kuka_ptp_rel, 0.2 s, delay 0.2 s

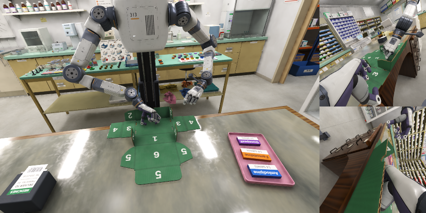R joints 31 35 -97 103 -20 -35 23, 350 -17 2, 53 -3 -84, 9 100 2, 31, tips 14 15 107, 16 78 107, 7 44 74, -10 40 66, -21 39 59. L joints -40 47 -8 111 -67 26 101, 275 216 74, 12 -44 -89, -72 57 -38, 30, tips 16 -16 107, 16 -78 108, 6 -44 74, -10 -40 66, -22 -39 60. Torso joints 862. Base. Camera 1041 -15 569, -84 7 -53, 12 99 -5

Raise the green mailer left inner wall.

R: PTP_REL {A1 -0.07, A2 0.03, A3 0.02, A4 0.06, A5 -0.12, A6 -0.04, A7 0.03}
R: GRIP(34.5)
L: PTP_REL {A1 6.52, A2 -3.15, A3 -3.26, A4 -9.38, A5 0.76, A6 6.41, A7 -5.23}
L: GRIP(30.6)
